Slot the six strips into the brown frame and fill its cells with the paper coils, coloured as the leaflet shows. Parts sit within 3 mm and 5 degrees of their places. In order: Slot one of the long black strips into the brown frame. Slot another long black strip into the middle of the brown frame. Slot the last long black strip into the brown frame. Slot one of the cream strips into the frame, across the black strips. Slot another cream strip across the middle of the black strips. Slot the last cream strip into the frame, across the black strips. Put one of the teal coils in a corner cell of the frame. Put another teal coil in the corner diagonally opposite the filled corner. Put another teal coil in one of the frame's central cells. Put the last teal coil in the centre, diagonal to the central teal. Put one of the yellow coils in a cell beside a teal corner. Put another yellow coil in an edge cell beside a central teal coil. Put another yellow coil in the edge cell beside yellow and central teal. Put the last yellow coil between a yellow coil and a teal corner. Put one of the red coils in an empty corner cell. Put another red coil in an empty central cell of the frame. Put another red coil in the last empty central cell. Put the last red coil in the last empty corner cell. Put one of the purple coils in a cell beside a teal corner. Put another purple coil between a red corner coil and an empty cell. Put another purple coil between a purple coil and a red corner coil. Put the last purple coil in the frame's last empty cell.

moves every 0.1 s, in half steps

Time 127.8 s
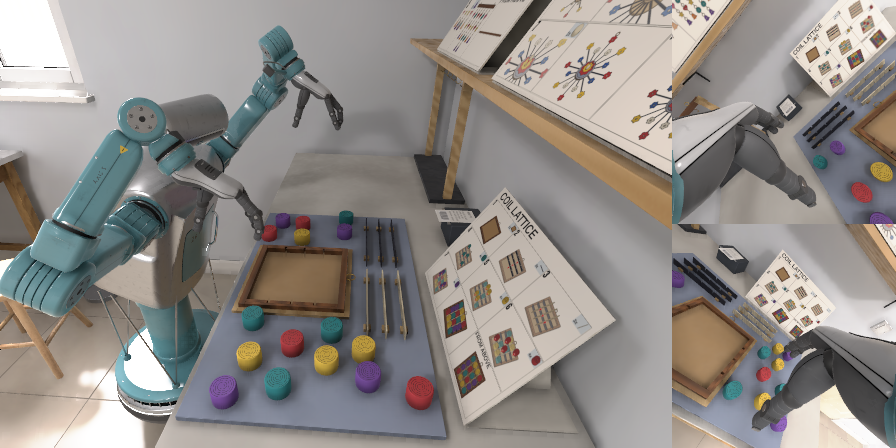C531 R450591393500600500599500488096t515488623i521606624m504606625e390593359 L487571500500600500401500511096t515512623i521394624m504394625e446561563

hold
B500495500
B501483501
B502468502
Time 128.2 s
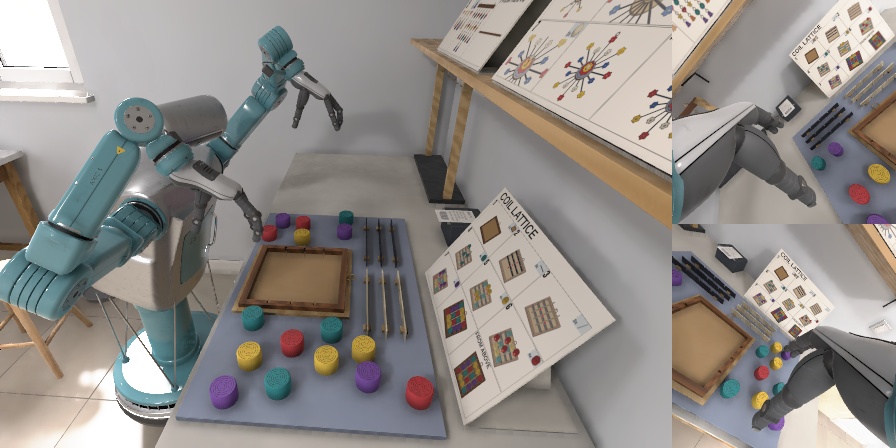C531 R450590390500600500599500489096t515488623i521606624m504606625e390593357 L486571497500600500401500511096t515512623i521394624m504394625e445561560

B502455503
B503447503
B503444503
B503448503
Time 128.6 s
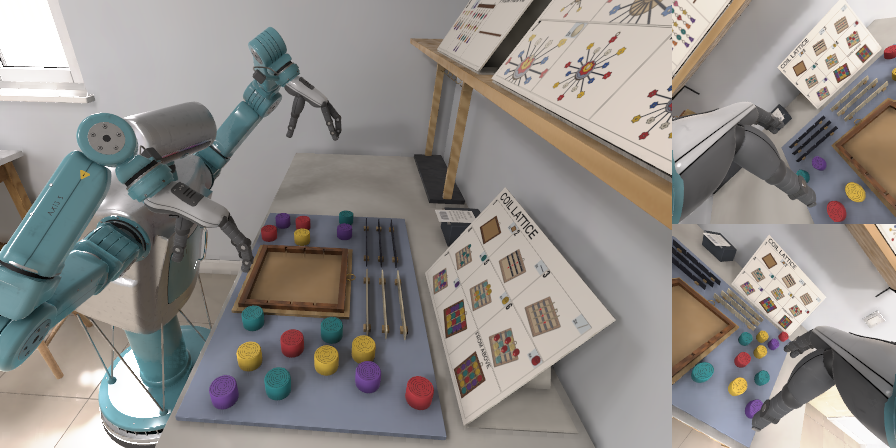C531 R449591367500600500599500490096t515488623i521606624m504606625e390593335 L485571474500600500401500510096t515512623i521394624m504394625e443561540

B502458502
B501472501
B501488501
hold
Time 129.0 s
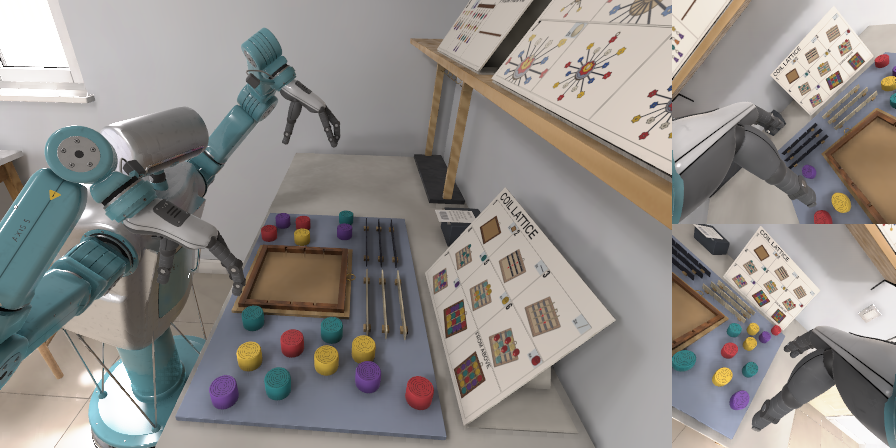C531 R449591357500600500599500490096t515488623i521606624m504606625e390593322 L484571464500600500400500510096t515512623i521394624m504394625e442561526

hold
hold
hold
hold
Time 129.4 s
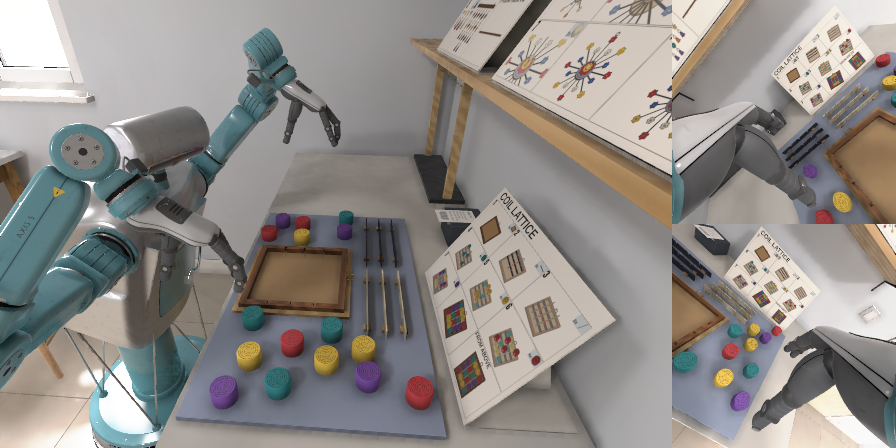C531 R449591358500600500599500490096t515488623i521606624m504606625e390593323 L484571465500600500400500510096t515512623i521394624m504394625e443561527

hold
R510508502t500505501i500495501m500495500 L510516502t500496501i500505501m500505500
R519518505t500510501i500490501m500489500e513510499 L520532503t500490501i500510501m500511500
R527528508t500511501i500487501m500488500 L530548505t500489501i500513501m500512500
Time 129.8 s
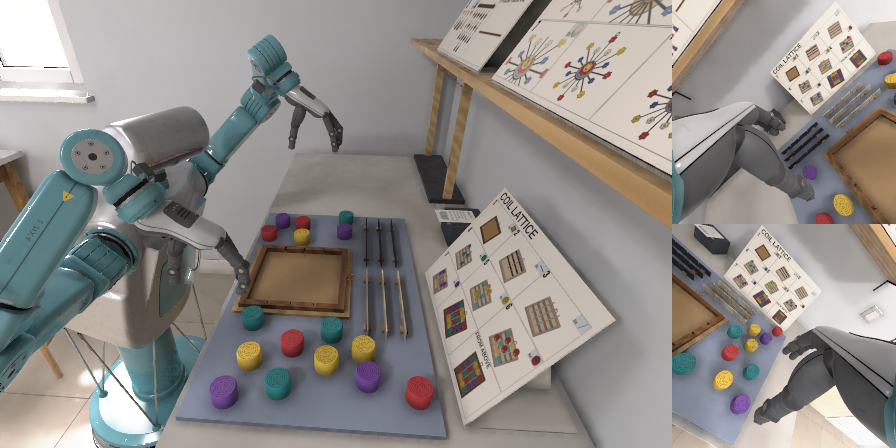C531 R452593358500600500600500490087t515496624i521597626m504598625e391594322 L487575465500600500400500510087t515505624i521403626m504402625e444563528

R531532509t500513500i500488500m500488500 L534554504t500487500i500512500m500512500
R535534510500498500500t500512500i500489500m500488500 L536558504500498500500t500488500i500511500m500512500
R537534511t500512500i500489500m500488500 L538560505t500488500i500511500m500512500
R539536509t500512500i500489500m500488500 L538562505t500488500i500511500m500512500
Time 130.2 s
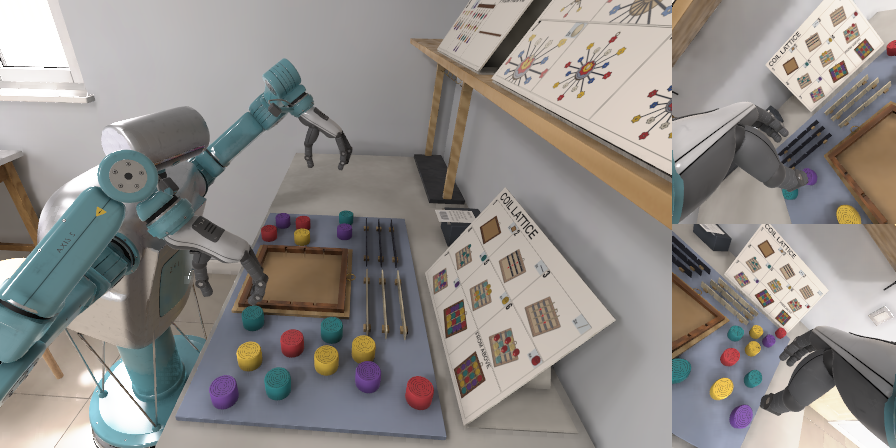C531 R459600360499600500600501491057t515510624i521582626m504583625e394596322 L495587466500600500400500509057t515490624i521418626m504417625e449569531

R539536509t500511500i500489500m500488500 L538560505t500489500i500511500m500512500e518528512
R537536511t500510500i500488500m500488500 L536560504t500490500i500512500m500512500e513524513
R537536511500498498500t500509500i500487500m500488500 L536558506t500491500i500513500m500512500
R537538511t500510500i500494500m500489500 L536560506500498500500t500490500i500506500m500511500
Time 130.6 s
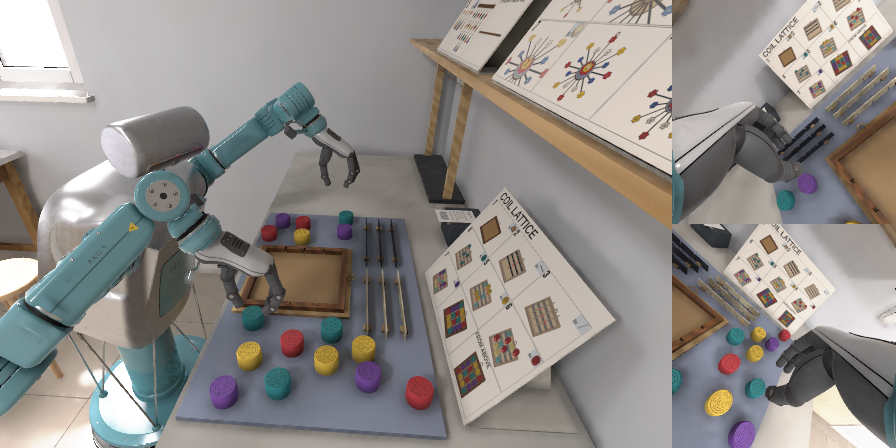C531 R467608363500600500600500492029t515523625i521567626m504568626e397597323 L502600467500600500400500509029t515477625i521433626m504433626e452575534

R538538511t500510500i500494500m500495500 L538560505t500490500i500506500m500505500
R538536511t500503499i500495499m500498499 L538560505t500498499i500505499
R537536511t501514496i500487497m500494498 L538560505t501486496i500513497m500506498
R537536511t500501500i500499500m500499500 L538560505t500499500i500501500m500501500
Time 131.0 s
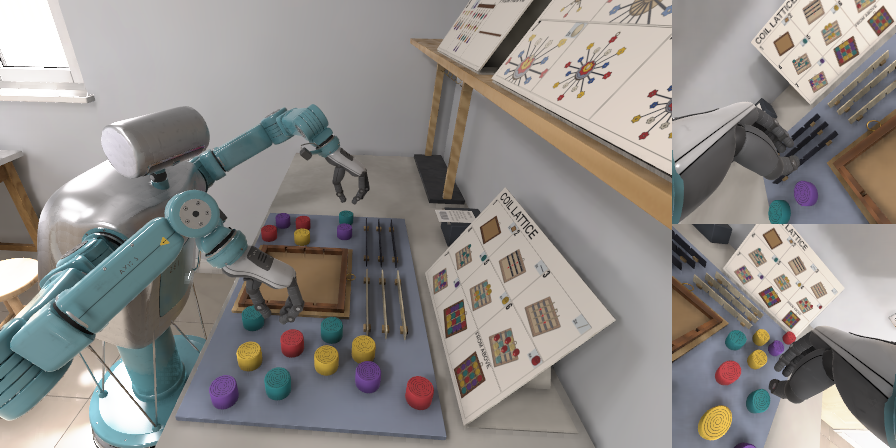C531 R475616365500600500600500492009t516535623i521557624m504561624e401599323 L511613468500600500400499508010t516466623i521443624m504439625e456582535

R537536509t501510497i500495498m500497499 L536560504t501490497i500505498m500504498
R537536509500498500500t499495502i500505501m500502501 L536562504t499504502i500495501m500498501e512528501
R537536511t499496502 L534562504498498500500e510524500
R537536511t499495502e519500507 L532562503t499505502m500498501
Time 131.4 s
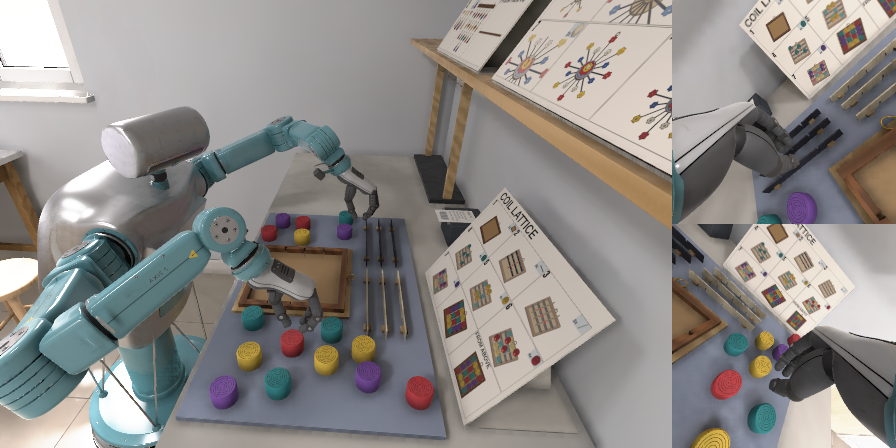C531 R483624367499600500600501493015t515532624i521561625m504562625e405600325 L518626469500600500400500507015t515468624i521439625m504438625e459588535

R537534511 L530562505
R535530510 L524562504
R529530509 L518560502
R523522505500500498500 L510550502
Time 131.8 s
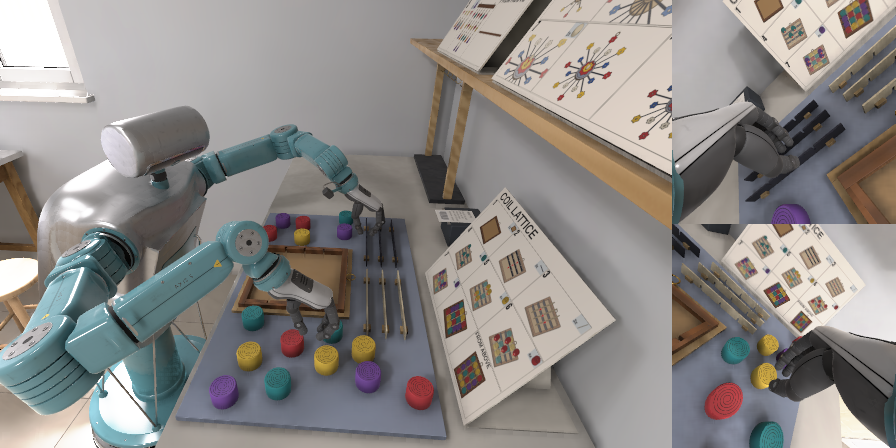C531 R490630369499600500600501493016t515532625i521562625m504563625e410601327 L523639470499600500400499507016t515469625i521438625m504438625e461595535

R516516504 L504534501500498498500
R508508502 L502518500
L500506500500500500500
L500500500
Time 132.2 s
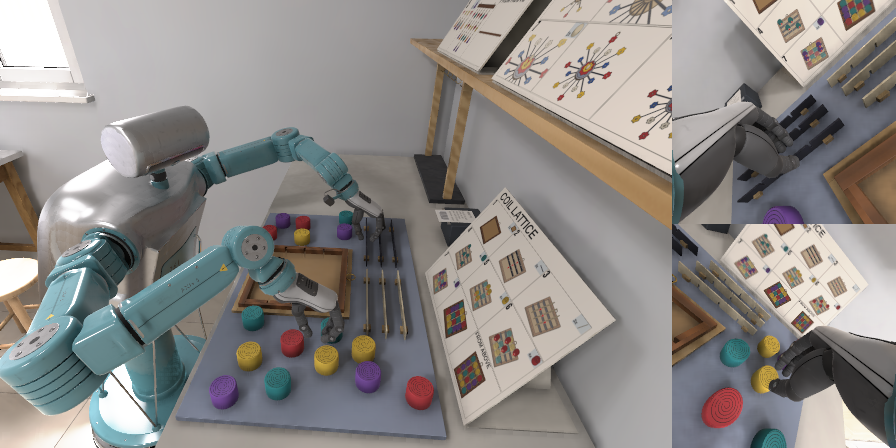C531 R491632369500600500600500493016t515532625i521562625m504563625e411601327 L523642470500600500400500507016t515469625i521438625m504438625e461597536

hold
L500502500
L500514500
L500526500
L502528500
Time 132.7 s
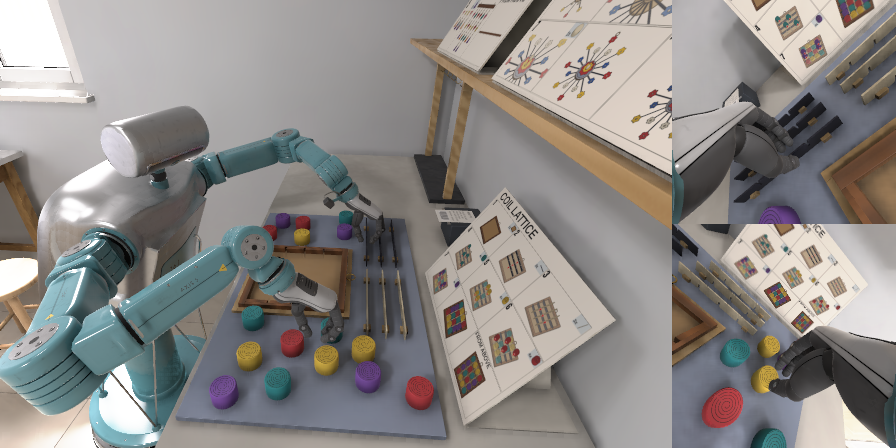C531 R491632369500600500600500493016t515532625i521562625m504563625e411601327 L523645470500600500400500507016t515469625i521438625m504438625e462598536

L502522500
L500512500
hold
hold
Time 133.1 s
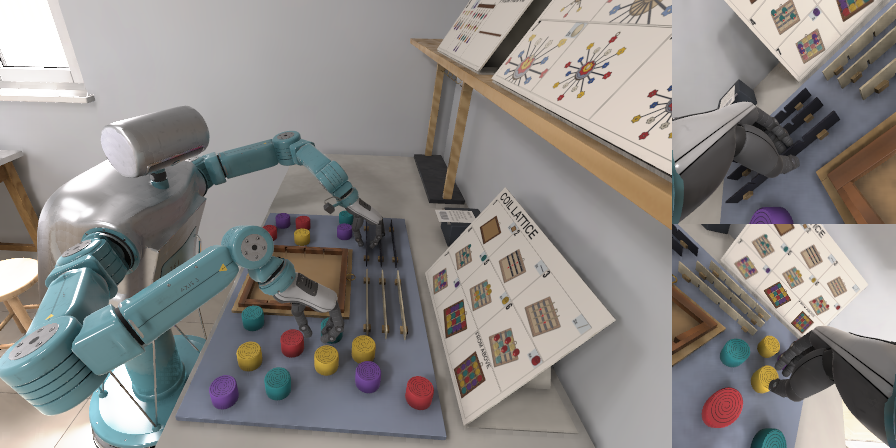C531 R491632369500600500600500493016t515532625i521562625m504563625e411601327 L523648470500600500400500507016t515469625i521438625m504438625e462600536

hold
hold
hold
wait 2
Lt500496500i501503500m500503500
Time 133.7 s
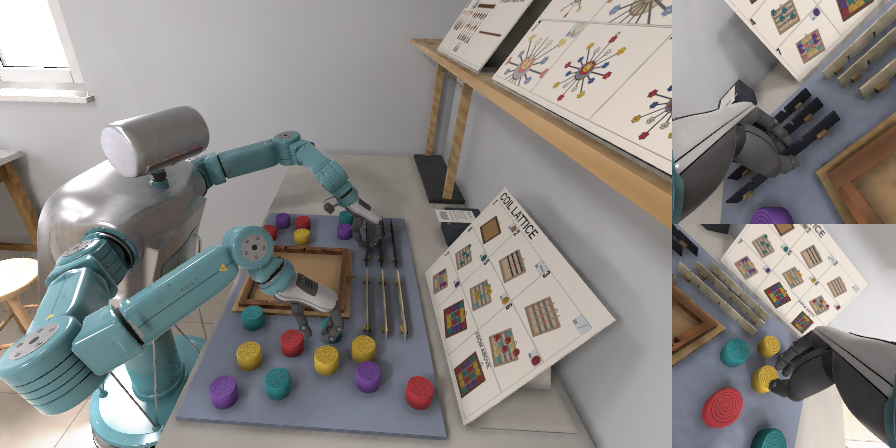C531 R491632369500600500600500493016t515532625i521562625m504563625e411601327 L523648470500600500400500507016t515469625i521438625m504438625e462600536

L500500502
Lt500496500i500503500m500503500
Lt501495500i500503500m500504500
Lt501494500
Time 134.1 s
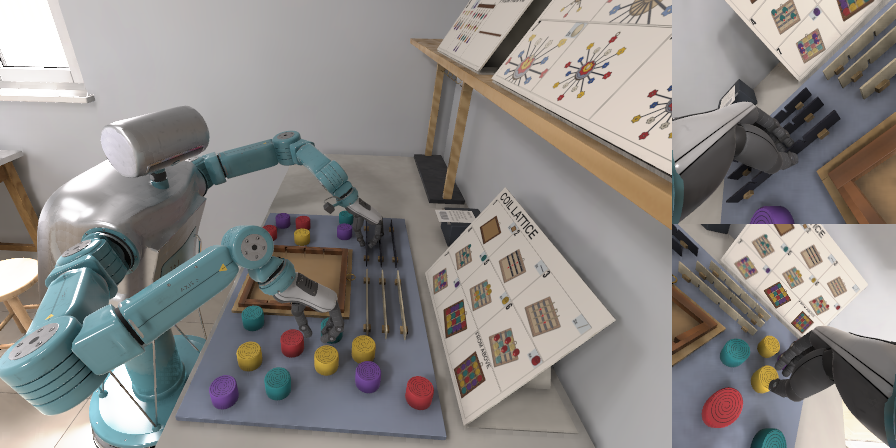C531 R491632369500600500600500493016t515532625i521562625m504563625e411601327 L523648470500600500400500507006t516463625i522442625m504442625e462600536

Lt501495499i500503500m500504499
Li499503500m500505498
Lt500498499i499503499m500505498
Lt500497499i499504499m500505498
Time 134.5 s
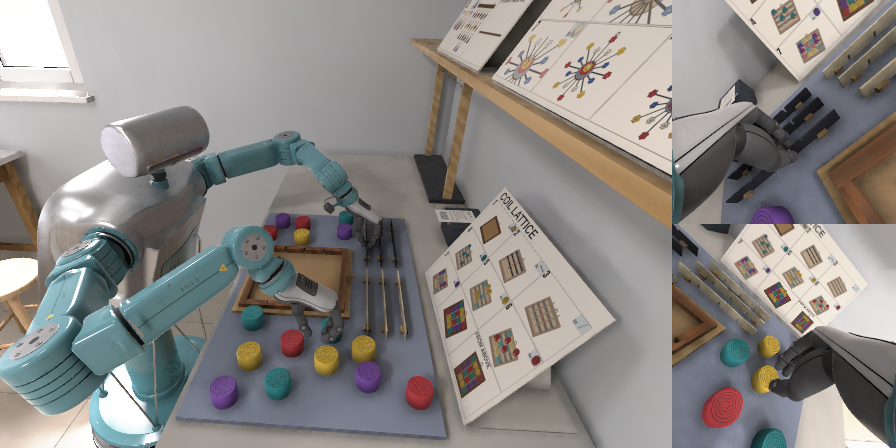C531 R491632369500600500600500493016t515532625i521562625m504563625e411601327 L523648470500600500400500507000t516461624i521445625m504446624e462600536

Lt500495499i500504499m500505498
Lt500493498i500504499m500505498
Lt500491497i500506498m501505497
L500496500t499490497m501505497
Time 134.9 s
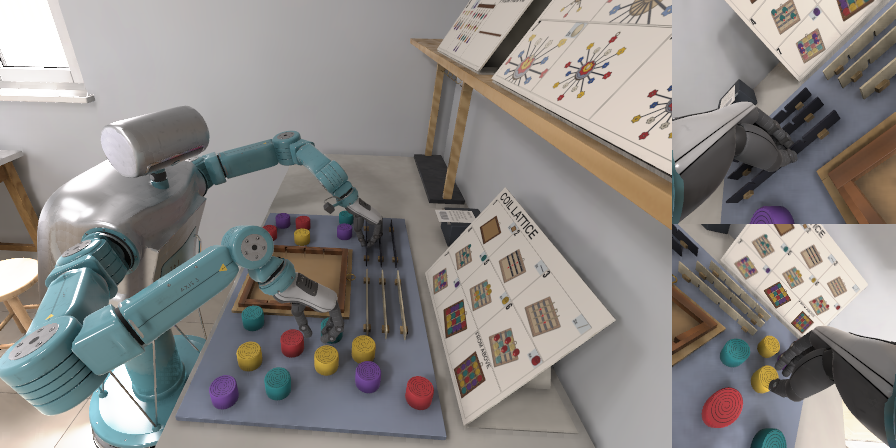C531 R491632369500600500600500493016t515532625i521562625m504563625e411601327 L523648470500600500400500507000t516461624i521447625m504447624e462600536

L500480500
L499460498
L486438489e494464490
L472426479502500500500e491454488
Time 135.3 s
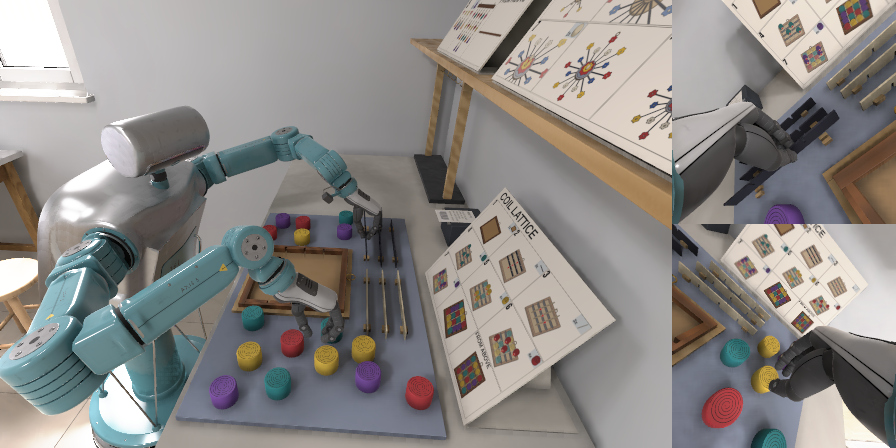C531 R491632369500600500600500493016t515532625i521562625m504563625e411601327 L521638469500600500400500507000t515460625i521447625m505447624e461596535

L447440463
L427466450501502502500
L415486443
L411496440
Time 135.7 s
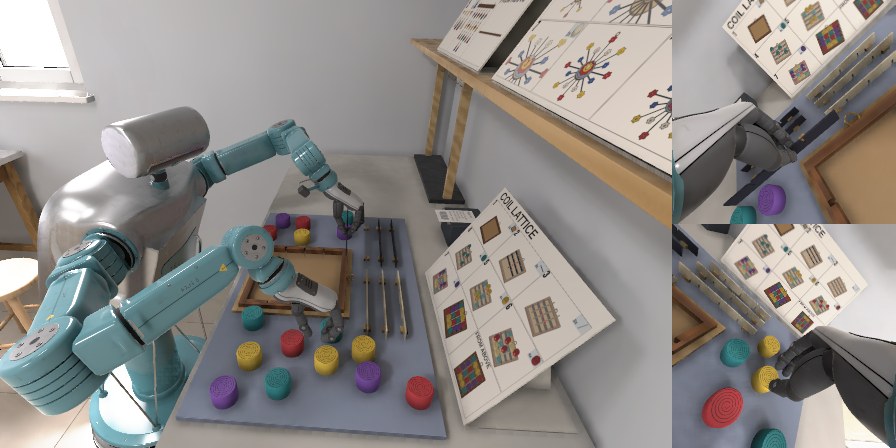C531 R491631369500600500600500493016t515532625i521562625m504563625e411601327 L506631458499600501400499508000t515460625i521447625m505447624e460589531

L414500439500502502500e499476461
L414500439499502504500
L411500440
L411502440501502502500
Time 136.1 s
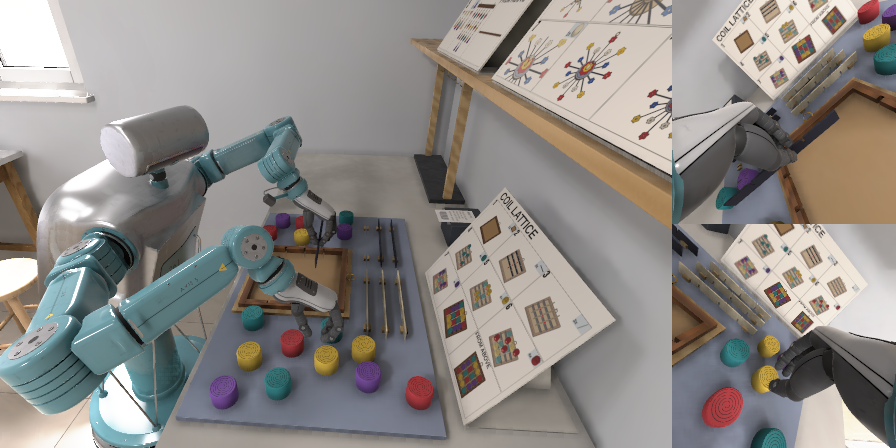C531 R491632369500600500600500493016t515532625i521562625m504563625e411601327 L487632446498600500400498508000t515460625i521447625m505447624e460585523

L414502439501502502500
L414502439e491478434
L415512441
L420524446500502502500
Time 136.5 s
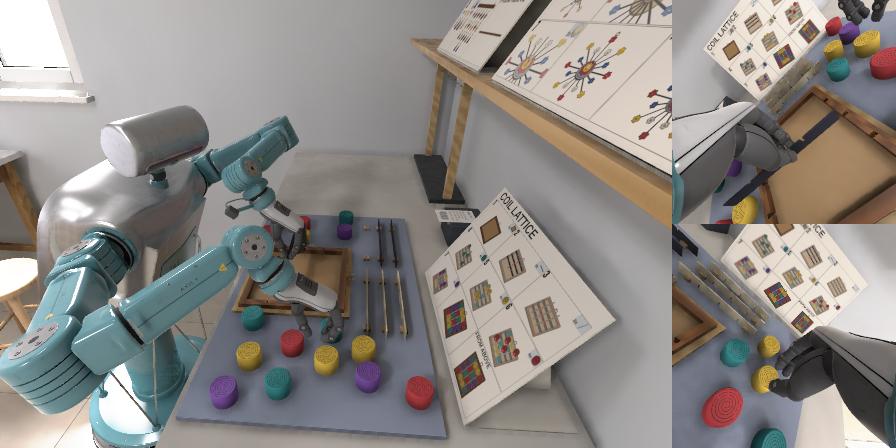C531 R491631369500600500600500493016t515532625i521562625m504563625e411601327 L469633433498600501400498509000t515460625i521447625m505447624e459581509

L445538463499502504500
L472544481
L489530493
hold
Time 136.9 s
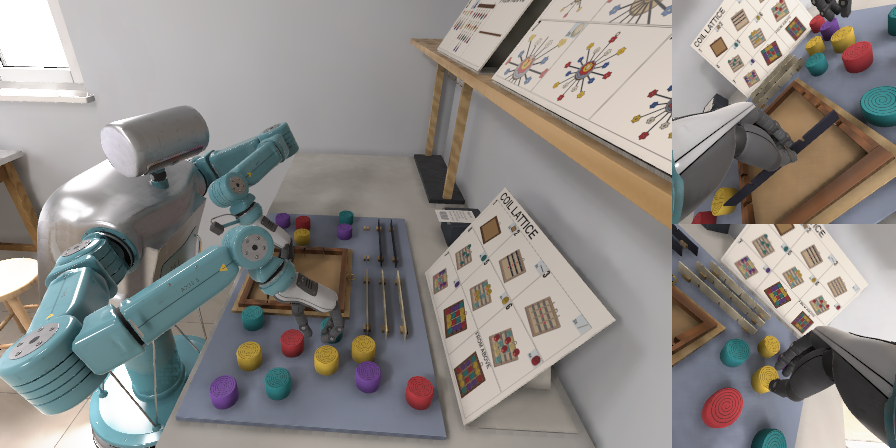C531 R491632369500600500600500493016t515532625i521562625m504563625e411601327 L463640429496600500401496510000t515460625i521447625m505447624e459584502

hold
L500500500
L500502500
L500506502498500500500
L499512506494500501500
